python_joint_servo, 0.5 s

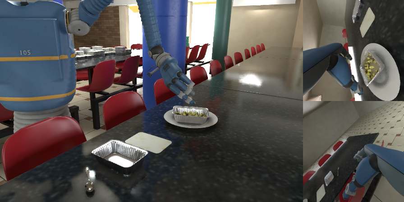R joints 120 44 39 125 -4 26 13, 655 -53 1016, 12 87 -48, 96 -22 -16, 154, tips 26 -17 196, 37 167 199, 7 168 200, -22 168 194. L joints 140 38 -42 115 145 -52 130, 511 835 893, 27 72 -64, -94 34 -1, 96, tips 27 8 198, 26 -158 200, 11 -70 120, -18 -65 106. Torso joints 251. Camera 1534 434 1228, -93 18 -31, 19 98 0
right.servo_j([2.091, 0.768, 0.683, 2.174, -0.078, 0.461, 0.224])
right.gripper.move(0.154)
right.move_thumb(0.026, -0.017, 0.196)
right.move_index(0.037, 0.167, 0.199)
right.move_middle(0.007, 0.168, 0.200)
right.move_ring(-0.022, 0.168, 0.194)
left.servo_j([2.445, 0.656, -0.737, 2.011, 2.523, -0.903, 2.272])
left.gripper.move(0.096)
left.move_thumb(0.027, 0.008, 0.198)
left.move_index(0.026, -0.158, 0.200)
left.move_middle(0.011, -0.070, 0.120)
left.move_ring(-0.018, -0.065, 0.106)
torso.move(0.251)

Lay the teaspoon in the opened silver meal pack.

right.servo_j([2.090, 0.768, 0.683, 2.173, -0.079, 0.460, 0.224])
left.servo_j([2.442, 0.611, -0.654, 2.003, 2.473, -0.798, 2.311])
left.gripper.move(0.078)
left.move_thumb(0.027, -0.005, 0.198)
left.move_index(0.026, -0.144, 0.200)
